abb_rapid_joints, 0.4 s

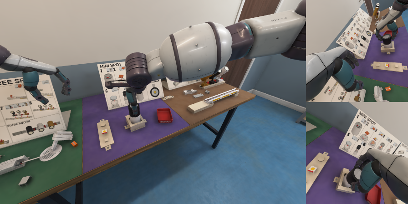R joints 151 32 -113 116 -113 66 -95, 728 -3 922, -1 -1 -100, 100 10 -1, 51, tips 21 21 153, 34 93 154, 9 93 155. L joints 120 67 -63 109 90 -74 7, 725 311 1028, -1 0 -100, -82 57 1, 58, tips 21 -19 153, 33 -97 154, 9 -98 154. Torso joints 292. Base. Camera 262 -16 1260, 82 -15 -56, -18 -98 0
T_ROB_R: MoveAbsJ [150.5,32.3,-113.1,115.7,-112.9,66.0,-95.0], vmax, fine, tool0;
T_ROB_R: g_MoveTo 51.4;
T_ROB_R: Set_thumb [21.3,21.0,153.2];
T_ROB_R: Set_index [34.2,93.0,154.5];
T_ROB_R: Set_middle [8.8,92.7,154.5];
T_ROB_L: MoveAbsJ [119.7,67.3,-63.4,108.7,90.4,-74.3,6.8], vmax, fine, tool0;
T_ROB_L: g_MoveTo 57.7;
T_ROB_L: Set_thumb [21.2,-19.2,152.8];
T_ROB_L: Set_index [33.3,-97.0,154.3];
T_ROB_L: Set_middle [8.9,-97.6,154.5];
Set_torso [291.6];
Set_base [0.0,0.0,0.0];

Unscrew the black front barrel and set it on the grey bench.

T_ROB_R: MoveAbsJ [151.1,23.1,-113.4,111.0,-105.8,86.0,-63.8], vmax, fine, tool0;
T_ROB_R: g_MoveTo 58.8;
T_ROB_R: Set_thumb [21.9,16.7,153.0];
T_ROB_R: Set_index [33.8,98.0,154.5];
T_ROB_R: Set_middle [8.8,97.1,154.6];
T_ROB_L: MoveAbsJ [119.6,67.3,-63.4,108.6,90.5,-74.3,6.7], vmax, fine, tool0;
T_ROB_L: g_MoveTo 58.4;
T_ROB_L: Set_thumb [20.7,-18.6,153.1];
T_ROB_L: Set_index [33.8,-97.8,154.9];
T_ROB_L: Set_middle [8.8,-97.8,154.5];
Set_base [0.1,0.0,0.0];
